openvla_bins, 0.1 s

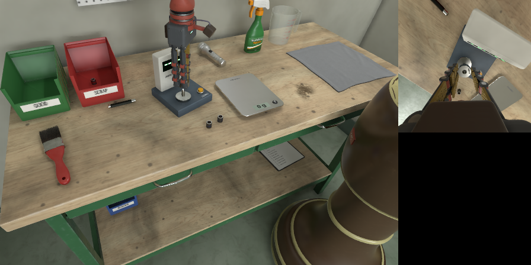R -50 -174 796, -2 71 71, 35 -66 67, 34. Camera 555, 3 -70 -71

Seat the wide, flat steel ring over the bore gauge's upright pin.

128 129 129 128 128 128 43
